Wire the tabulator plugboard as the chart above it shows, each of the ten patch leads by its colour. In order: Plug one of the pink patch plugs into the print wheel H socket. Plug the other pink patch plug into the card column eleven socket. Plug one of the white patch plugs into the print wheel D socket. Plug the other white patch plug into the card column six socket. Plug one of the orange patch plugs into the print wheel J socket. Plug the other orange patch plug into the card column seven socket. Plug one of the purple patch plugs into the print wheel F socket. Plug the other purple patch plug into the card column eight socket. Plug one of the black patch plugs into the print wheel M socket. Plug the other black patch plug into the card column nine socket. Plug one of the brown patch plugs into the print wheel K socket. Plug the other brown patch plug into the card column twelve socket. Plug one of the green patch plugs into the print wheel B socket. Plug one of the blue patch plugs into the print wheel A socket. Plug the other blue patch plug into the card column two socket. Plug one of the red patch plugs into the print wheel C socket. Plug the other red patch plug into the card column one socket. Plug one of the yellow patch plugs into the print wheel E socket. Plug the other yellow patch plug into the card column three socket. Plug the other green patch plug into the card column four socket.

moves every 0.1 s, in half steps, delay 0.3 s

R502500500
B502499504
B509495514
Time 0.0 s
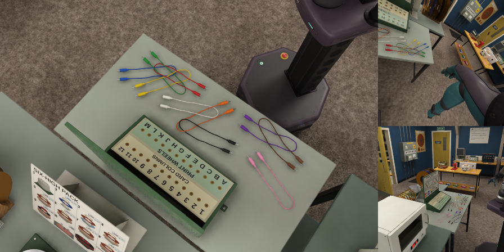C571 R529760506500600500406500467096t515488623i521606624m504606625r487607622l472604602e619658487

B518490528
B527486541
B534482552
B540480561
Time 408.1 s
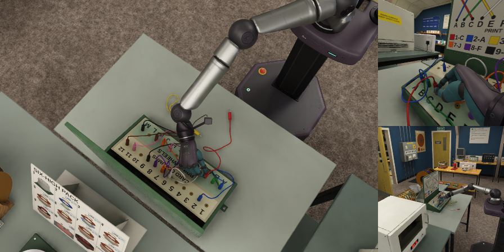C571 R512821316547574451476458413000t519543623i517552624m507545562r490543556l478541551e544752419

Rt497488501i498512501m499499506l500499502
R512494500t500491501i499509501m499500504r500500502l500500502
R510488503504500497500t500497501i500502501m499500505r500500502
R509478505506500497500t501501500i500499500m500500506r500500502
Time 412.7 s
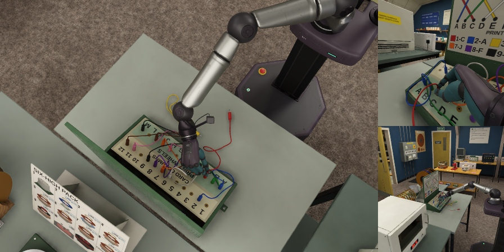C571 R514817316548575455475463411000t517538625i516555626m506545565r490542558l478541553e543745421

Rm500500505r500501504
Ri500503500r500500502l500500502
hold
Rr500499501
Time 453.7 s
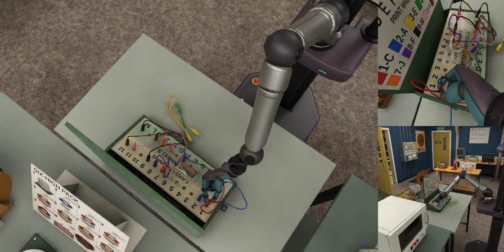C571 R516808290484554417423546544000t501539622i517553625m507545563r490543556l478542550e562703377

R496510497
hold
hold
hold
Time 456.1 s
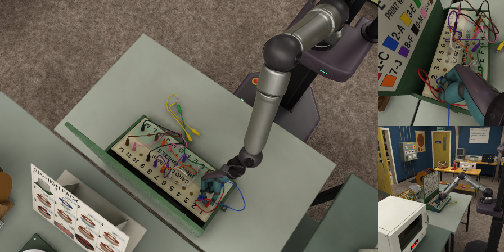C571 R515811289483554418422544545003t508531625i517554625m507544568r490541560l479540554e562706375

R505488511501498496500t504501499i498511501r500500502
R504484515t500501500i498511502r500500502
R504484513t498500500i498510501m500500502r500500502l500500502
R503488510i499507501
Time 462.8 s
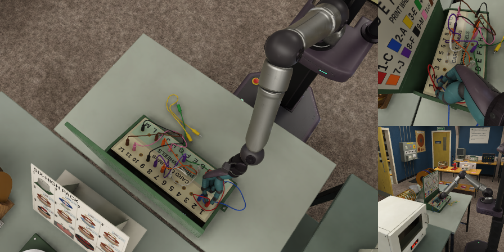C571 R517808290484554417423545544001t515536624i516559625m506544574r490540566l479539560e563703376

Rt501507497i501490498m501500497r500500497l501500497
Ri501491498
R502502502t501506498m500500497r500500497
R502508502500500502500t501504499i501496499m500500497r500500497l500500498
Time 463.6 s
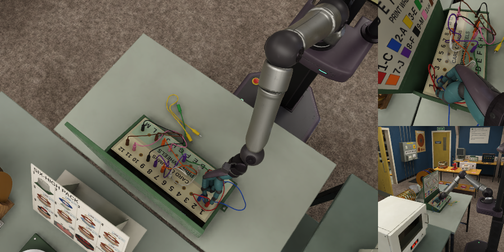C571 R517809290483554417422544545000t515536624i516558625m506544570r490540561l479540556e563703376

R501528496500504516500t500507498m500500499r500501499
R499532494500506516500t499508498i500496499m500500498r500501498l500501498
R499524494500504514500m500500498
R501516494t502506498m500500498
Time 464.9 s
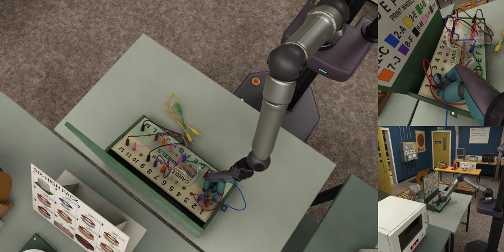C571 R517814290473554420419533549000t514541623i517554624m506545565r490542558l478541552e565710370

R494492497t502490502i499508502m500499506l501498504
R496490499496498499500t502492501i499506501r500500502l501498504
R499484504497498494500t501497500i499504500m500500503l501499504
R499476508498496488500t500500499r500500502l500500504
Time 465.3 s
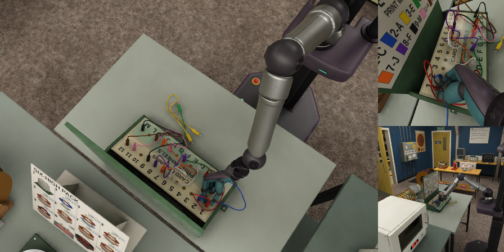C571 R516813289479554418421540547005t514532625i516561625m507544571r490541562l479540556e563708372

R501472510t500501500r500500502l500501503
R501472510l500501501
R501480508498498498500r500500502l500500499
Ri500499500
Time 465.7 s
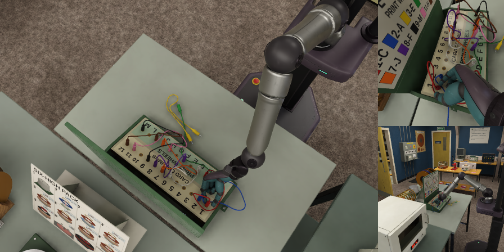C571 R517811290483554418423544545009t515530624i515564625m507544574r490541565l479539561e562705375

Rl500500499
hold
hold
R500496500t500504499i500498499r500500499
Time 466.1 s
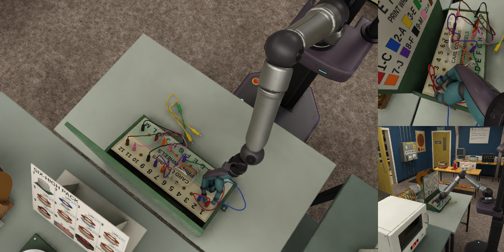C571 R517809290484554417423545544008t515530625i515563625m507544574r490541566l479539560e562703376

R500496498t500508498i501494498m500500498r500500497l500500498
Rt500505500i501496500m499500500r500499500l500500499
Ri500499501m500500501
R500498500t500502501i499504501l500500501
Rt500504500
Rt500505500
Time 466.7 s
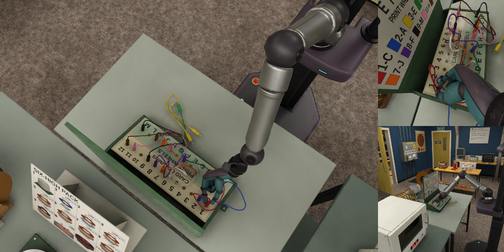C571 R517808290484554417423545544001t515536624i516560625m506544573r490540565l478539559e563703376

Rt500503499i500496500m500500499
Rt500505497i501491498m500500497r500500498l501501498
R499500504t501502499i501494499r500500497
R499506504500502502500t501504499i501494499m500500497l501500497
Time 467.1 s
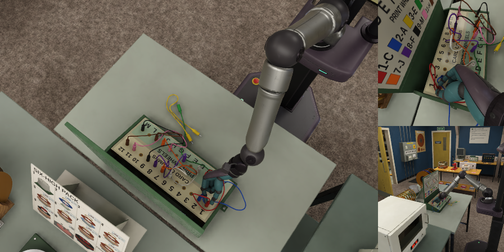C571 R517808289484554417423545544000t515538625i515562626m507544574r490540566l478539560e563703376

R501512504499502506500i501495499m500500497r500500497l500500498
R502520502501502510500m500500497l500500498
R502526500500504514500t500507498i500495498m500500497l500501498
R503528496500504516500r500501498
R503530496500506518500t500509498i501496499m500500498l500501498
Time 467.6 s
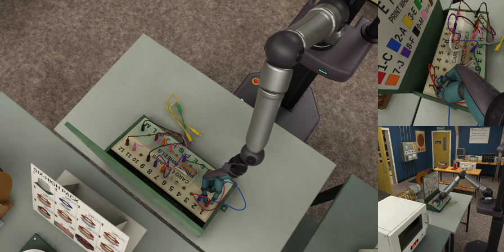C571 R517809290483554417422544545000t515537625i516559625m507544570r491540562l479540556e563704375

R501534494500506516500t499510497i501496499m500500498r499501498
R499534492500504514500m500500498r499501498l500500498
R499520494499502510500
R499520494r500501499
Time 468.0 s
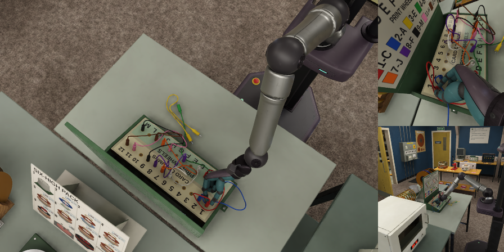C571 R517813290476552418420537547000t515538624i517555624m507544567r491540560l479541554e564709371

R497516494496500503500
R497512496
hold
hold
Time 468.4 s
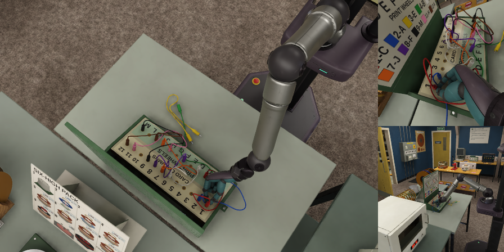C571 R517815290472553420419532549000t514542623i517555624m507544566r490541558l479541552e565711369

hold
R490498497495494489500
R487492494496492481500m500500499
R487490494496492481500t501499500i499500500m500500501r500500501l500500501
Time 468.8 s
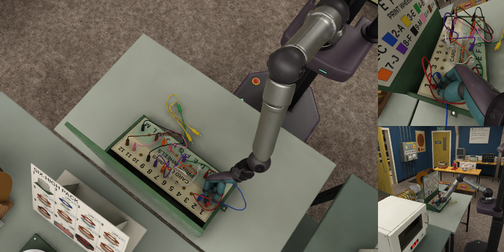C571 R517816289471552420419532550000t514543623i517555624m507544566r490542558l479541552e565712368

Rt501493501i499504501m500498504r500500502
Rt501489501i499507501m500497506r500499507l500499505
Rt502489501i499507501m499500507r500499506
Rt501492501i499507501m499501504r500499505l500499504
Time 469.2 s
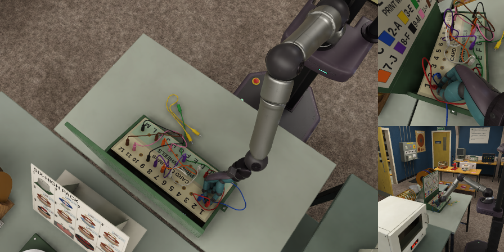C571 R517816289477554419422539548000t514542623i516556624m507544566r490542559l478540553e563710371

Rt500497501m499501503l501500504
Ri499506502l501500504
Ri499506502l501500504
Ri499506502l500500503
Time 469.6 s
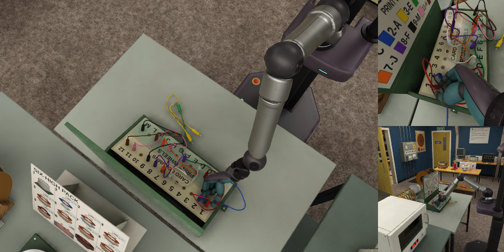C571 R517815289478553418422540547006t515530624i516560624m506543573r490540565l478539557e563709371

Ri499507502
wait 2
R490494501499494494500l501500500
R488486500500492488500t500507500i499504501l500500498
R488484500500492488500i500502501
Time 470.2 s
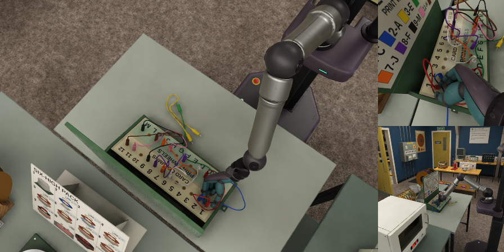C571 R517815288478553418422540547007t515530625i515561625m506543574r490540566l479539562e563709372

Rt500507500i500501500
R492490501t501505499i501495499l500500499
Rt502514495i503485495m500500498r500500498l500500498
Rt503521491i504477492m501500497r500500497l501500497
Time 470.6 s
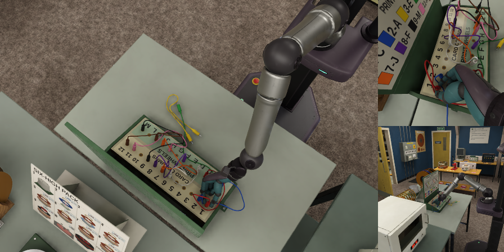C571 R516814288483554418423545545003t514535625i515563626m506543574r490540566l479539560e562707374

Rt503523490i504475490m501500497r500500497
R494488501m500500497r500500497l501501497
R496482503m500500497r500500497
R496476503m500500497r500500497l500500498
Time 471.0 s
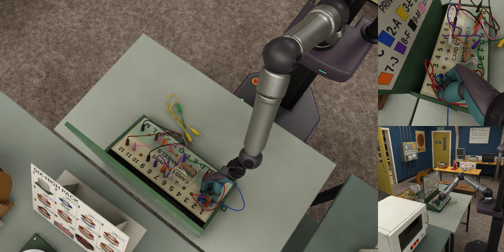C571 R516814288484555418423546545000t514538624i516561626m507543572r490540563l479539557e562707374

R495472505498498502500m500500497r500500497l500500498
R498470502t507508497i500485494m500500497l500500498
R500472500t506499502i499494498m500500497r500501498l500501498
R506478501t506493504i498501501m500501498r500502499l500501499
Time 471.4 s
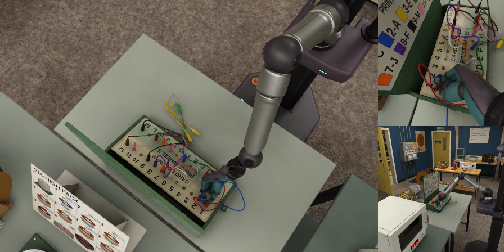C571 R516812290484555418423545545000t510550619i519553623m507543568r490540560l479539554e562706375

R508478501t507494503i500499500m500501501r499502501l500501501
R506482499t507493505i500500502m500500509r500499508l500499507
Ri500499501
Ri500497500
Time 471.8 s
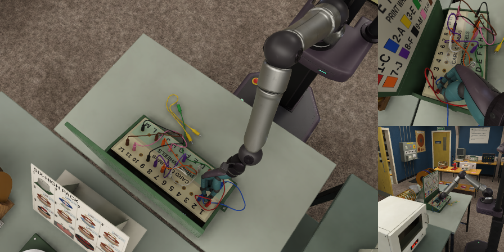C571 R516809290484554418423545545000t509550620i517555624m507544566r490541558l479540553e562703376

R504496499t505498503i500494499
hold
Ri501493498
R502498502500500500500t506498501i501492498m500499499
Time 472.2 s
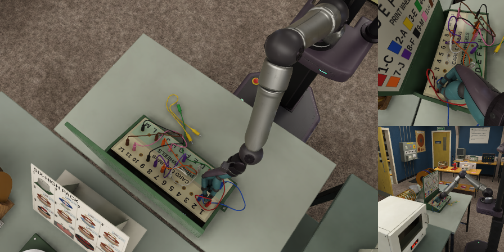C571 R516807290484554417423545545000t510549622i517555626m507544575r490540566l478539560e563702377

Rt507509497i503482493m500499497r500501498l500500498
R502498500t506496502i500496499r500500497
Rt506509495i502483493m500500497l501500497
Rm500500497r500500497
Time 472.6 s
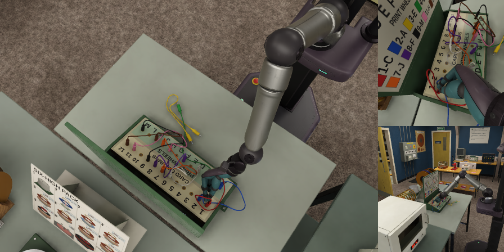C571 R516807291484554418423545545000t509549623i518553626m506544574r490540566l478539559e563702377

Rt505504497i501488496m500500497r500500497l501501497
Rt505503498i500492497m500500497l500500498
Rt504499499i500494498m500500499
Rt504490501i500504500m500499502r500500502l500500502
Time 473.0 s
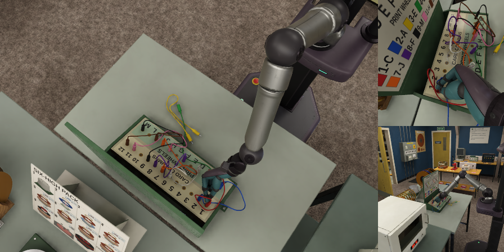C571 R516807290484554418423545545000t510549621i520550625m506544570r491540562l479540556e563702377

Rt504482502i499516503m500499505r499501504l500500502
Rt503481502i497518502
Rt503481503r500500503l500500502
Rt501482503i497510498r500500502
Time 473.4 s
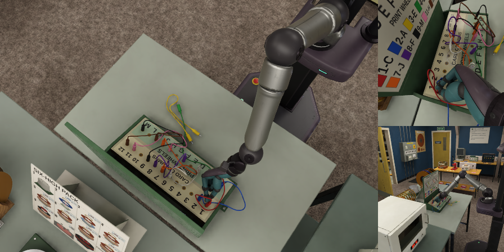C571 R515807291484554418423545545000t511543621i520551626m506543572r490540563l479540556e563702377

Rt502481505i497508498l500500502
Rt502480505i497509498
Rt503481505i497509500
Rt503480505i497509501
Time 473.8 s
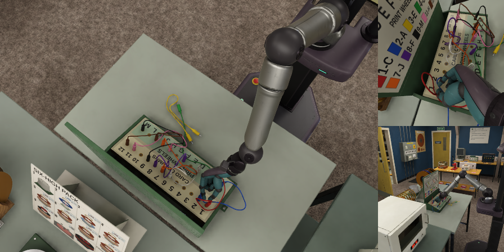C571 R516807291484554418423545545001t514536621i517561625m506543574r490540566l478540558e563702377

Rt503480504i497509501
Rt502479504i496508501
Ri496508502
R503498492t502479503i496509502
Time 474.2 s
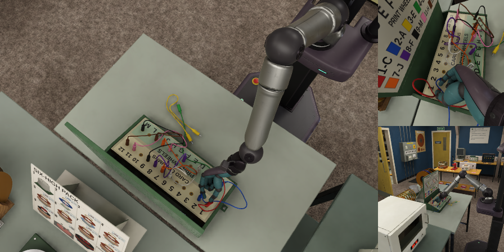C571 R516807292483555418423545545004t516534623i516563623m507543574r490540566l478540559e563702377

Rt501478503i496509502
Rt501477503i496509502
R503496494t500476503
R502492502498498500500t500476502
R503488510498500500500t500475502
R506478515500506502500t499475501
R512472518501516506500t499476501
R521470509503526508500t498478501i497505501
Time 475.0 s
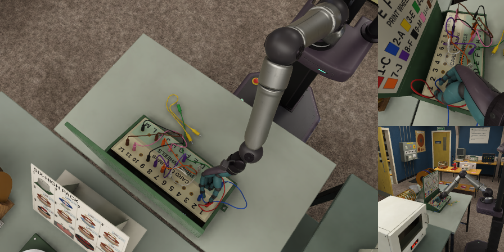C571 R516808292484555418423545545007t517532624i515565625m507543574r490540566l478540559e562701378

R528476502505536511500t498487500i498501500
R526486500506542513500t499512499i500494499
R525492495508544513500t499519499i501493499
R523494495508546513500t500518499i501494499
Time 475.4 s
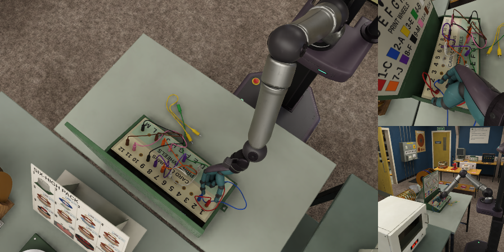C571 R517804294474555420427543553034t516509626i514572627m507543574r490540566l478540559e566699376

R521496495508546513500
R521500495508548513500
R519502492508548513500
R517506490508546513500
